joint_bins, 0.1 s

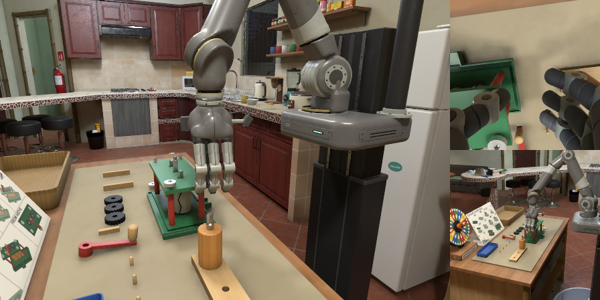R joints 19 24 32 125 -33 42 -57, 484 69 166, 0 0 -100, 26 97 0, 40, tips 0 -31 175, 30 32 178, 0 33 178, -30 32 178. Torso joints 854. Base. Camera 754 645 412, -46 -85 -26, -88 47 0

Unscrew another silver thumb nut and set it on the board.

133 126 128 131 130 126 124 72 128 127 128 128 128 128 128 128 128 128 128 128 128 128 128 128
